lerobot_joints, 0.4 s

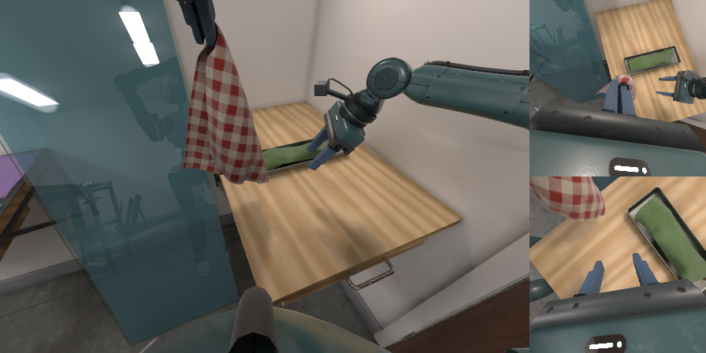R joints 104 47 -100 97 112 -62 -39, 511 -134 956, 14 47 -87, 99 -12 10, 52. L joints 127 24 -79 98 90 -102 65, 453 66 1209, 61 3 -79, -11 -99 -12, 4. Torso joints 316. Base. Head -2 42. Camera 113 -3 1251, 74 -3 -67, -4 -100 0
{"right_j1.pos": 103.7, "right_j2.pos": 47.4, "right_j3.pos": -100.2, "right_j4.pos": 97.0, "right_j5.pos": 112.2, "right_j6.pos": -62.4, "right_j7.pos": -39.3, "right_grip.pos": 47, "left_j1.pos": 126.8, "left_j2.pos": 24.2, "left_j3.pos": -79.0, "left_j4.pos": 98.3, "left_j5.pos": 90.0, "left_j6.pos": -102.1, "left_j7.pos": 65.1, "left_grip.pos": 3, "t1.pos": 316.0, "forward.pos": 0.0, "left.pos": 0.0, "turn_left.pos": 0.0, "pan.pos": -2.1, "tilt.pos": 41.9}

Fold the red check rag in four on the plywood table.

{"right_j1.pos": 103.6, "right_j2.pos": 53.4, "right_j3.pos": -99.2, "right_j4.pos": 105.9, "right_j5.pos": 110.9, "right_j6.pos": -56.6, "right_j7.pos": -31.5, "right_grip.pos": 47, "left_j1.pos": 126.0, "left_j2.pos": 22.4, "left_j3.pos": -79.0, "left_j4.pos": 94.9, "left_j5.pos": 91.2, "left_j6.pos": -103.0, "left_j7.pos": 78.1, "left_grip.pos": 6, "t1.pos": 316.0, "forward.pos": 0.0, "left.pos": 0.0, "turn_left.pos": 0.0, "pan.pos": -2.1, "tilt.pos": 41.9}
